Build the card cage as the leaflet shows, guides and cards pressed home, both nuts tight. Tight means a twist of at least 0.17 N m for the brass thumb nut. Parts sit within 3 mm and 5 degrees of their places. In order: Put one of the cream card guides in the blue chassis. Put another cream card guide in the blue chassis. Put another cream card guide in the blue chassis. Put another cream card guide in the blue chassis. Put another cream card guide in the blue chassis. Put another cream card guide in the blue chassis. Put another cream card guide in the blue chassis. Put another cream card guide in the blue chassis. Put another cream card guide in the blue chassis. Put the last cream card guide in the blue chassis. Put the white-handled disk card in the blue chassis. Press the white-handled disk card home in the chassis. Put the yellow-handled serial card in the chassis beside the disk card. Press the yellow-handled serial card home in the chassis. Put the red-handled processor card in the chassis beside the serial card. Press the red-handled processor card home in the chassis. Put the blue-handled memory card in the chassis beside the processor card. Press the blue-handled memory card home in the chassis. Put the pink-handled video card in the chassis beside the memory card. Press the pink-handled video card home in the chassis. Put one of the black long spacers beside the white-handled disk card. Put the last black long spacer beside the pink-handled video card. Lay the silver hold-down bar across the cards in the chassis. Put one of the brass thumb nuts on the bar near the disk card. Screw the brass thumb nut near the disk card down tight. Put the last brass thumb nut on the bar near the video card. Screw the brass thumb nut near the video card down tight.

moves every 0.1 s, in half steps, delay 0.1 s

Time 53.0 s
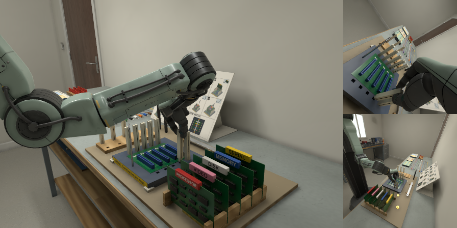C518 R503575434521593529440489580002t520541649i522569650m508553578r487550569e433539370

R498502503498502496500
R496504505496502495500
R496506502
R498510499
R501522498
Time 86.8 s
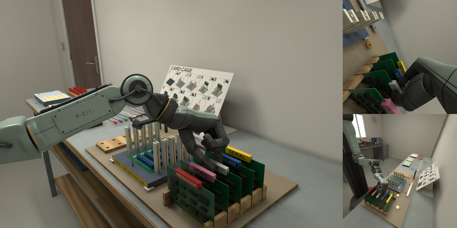C518 R523580392540582459581490558000t520543648i522569650m508552585r486549576e401548361

R500454500m500500496r500500497
R500440500m500500496r500501497
R499436502m500500496r500501497
R496424509
R492414521m500501497r500501497
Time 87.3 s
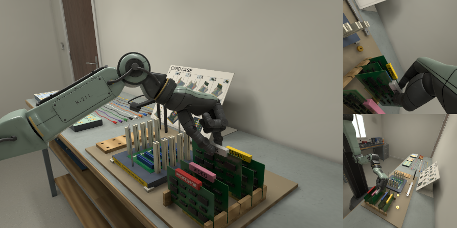C518 R523566392540582459581490558000t520543648i522569650m508552579r486550571e403548362

R481420548
R470436573
R461452588m500501499r500502499
R458466596499500502500
R459474599
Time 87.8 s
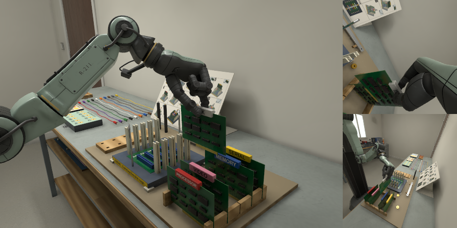C518 R514547412540582459581491558000t519543648i522569650m508554576r486552568e411546371

R460472597
R458472596
R458472596
R458472599
R460478597500500503500
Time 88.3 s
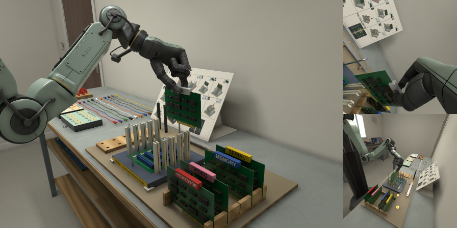C518 R503540440539582458581491558000t519543648i522569650m508554576r486552568e414541387

R461502588
R468530576
R481550546500500500500
R494554515
R498536499
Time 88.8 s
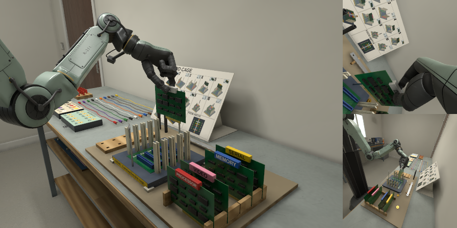C518 R496548456539582457581492558000t519543648i522569650m508554576r486552568e413539393

hold
hold
hold
R502504501
R503508500502502501500
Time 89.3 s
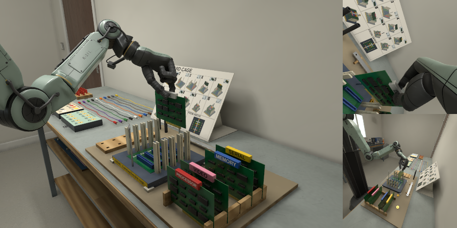C518 R496550456539582458581492558000t519543648i522569650m508554576r486552568e412540392

R501510498
R500512500
R500514500
R500512500
R500508500
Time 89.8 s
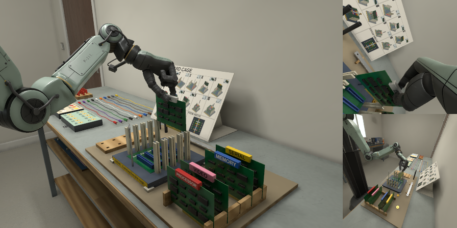C518 R496553456538583458581492557000t519543648i522569650m508554576r486552568e412540392

hold
hold
hold
R500526500
R500552500
R500564500
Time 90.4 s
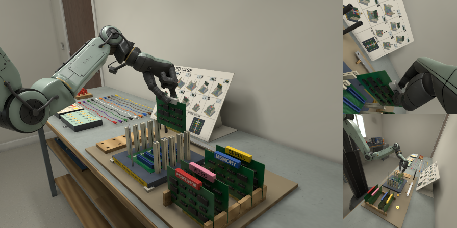C518 R496558456538583458582492557000t519543648i522569650m508554576r486552568e411541390

R500562500501498498500
R498550499
R498532499
R500512500
R500504500
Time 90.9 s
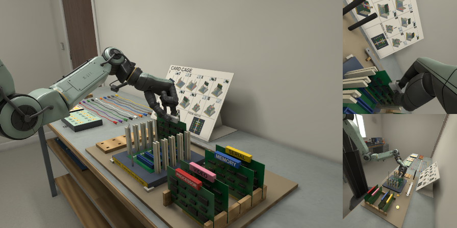C518 R496571456539582458581491558000t519543648i522569650m508554576r486552568e409543387

R500502500
hold
Rt501510497i502489496
Rt500503499i500496499
R500500500t500499500i500501500
hold
Rt500499500i500501500
hold
Rt501499500i500501500
Rt501499500
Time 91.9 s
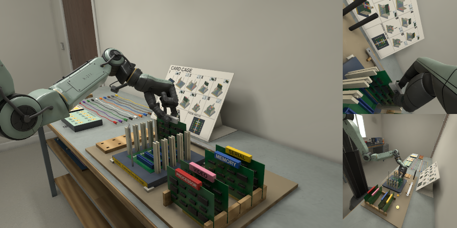C518 R496571456539582458581491558002t519541648i521571650m508554576r486552568e409543387

hold
R500498497i500501500m500500501r500500501
R498496496i500502500m500501504r500498505
R497494498t500499500m500498508r500499506
R497490500m500499505r500499506
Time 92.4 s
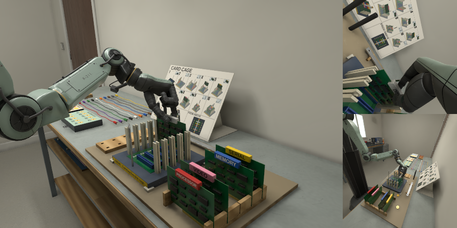C518 R496570456538582459581491558004t520540648i522573650m509554580r486551572e409543386

R500480500t500499501m499499507r500499506
R500474500i499500500m499500506r500498505
R500484500m500499504r500498504
Rm500500503
hold
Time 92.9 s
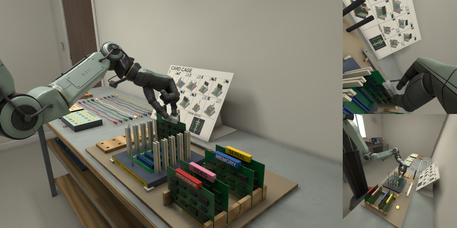C518 R496566456538582459581491558005t519539649i521574650m508552589r486548579e409542387

hold
R505496496508500509500t500504500i500496500
R510494490518498519500t500506500i501495500
R514492485527496528500t500506500i501495500
R515492484533494532500t500506500i501495500
R516492482535494534500t500505500i500495500
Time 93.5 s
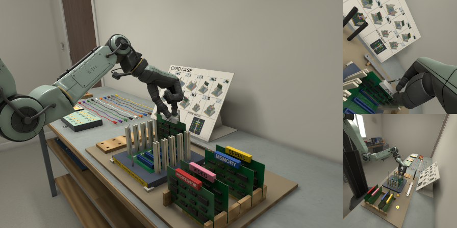C518 R498565454522595477580496559000t520545649i522568650m508552589r486548579e413543384

R515494484533496532500t500505500i500495500
R512498487528496529500t500503499i500497499
R510504490523496522500t500508497i501492497m500500498r500500498
R506514495513498512500t500507498i501493498m500500496r500500496
R502524497t500505499i501495499
